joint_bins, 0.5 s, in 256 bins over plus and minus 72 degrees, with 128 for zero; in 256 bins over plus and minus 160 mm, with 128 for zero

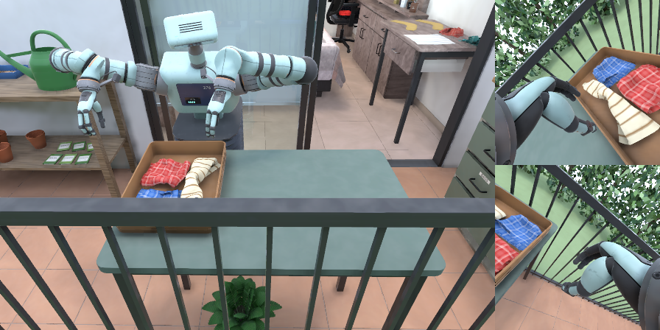R joints 134 91 -87 114 -120 83 -136, 589 -248 992, 10 16 -98, 98 -16 8, 40, tips 13 13 104, 18 66 105, 3 66 105. L joints 123 69 -68 103 114 -93 88, 601 118 1000, -2 -14 -99, -99 13 0, 57, tips 13 -5 105, 18 -74 106, 3 -74 105. Torso joints 81. Base. Camera 1427 265 1468, -81 -5 -59, -4 100 -2

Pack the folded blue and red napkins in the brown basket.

128 128 128 128 128 128 128 126 128 128 128 128 128 128 128 128 128 122 149 137 132 141 130 106 234 128 136 128 128 120 128 128 120 128 128 128 128 128
